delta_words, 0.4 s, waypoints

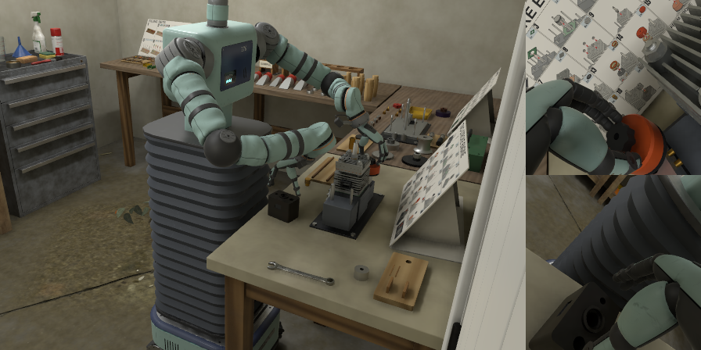R 81 600 1255, 0 100 0, -78 0 63, 81, tips 13 -11 103, 18 89 104, 3 90 106. L 354 551 1373, 0 100 0, -90 0 44, 36, tips 13 -15 104, 17 -64 106, 4 -63 105. Base. Camera 694, 1 41 91, 100 -3 0

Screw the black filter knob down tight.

R right 0 tipaway 0t500500500i500500500m500500500 L right 0 tipaway 0 close 15t500493500i500509500m500506500 B500500500
